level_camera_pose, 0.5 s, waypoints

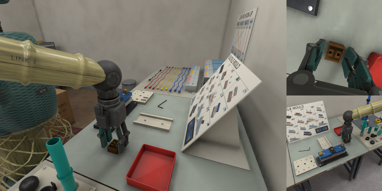R -105 341 375, 0 100 1, 93 1 -37, 53. Camera 372, -1 41 91, 100 2 0
R474585344500600501593501463053

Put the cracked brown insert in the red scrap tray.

R474585344500600501593500463000
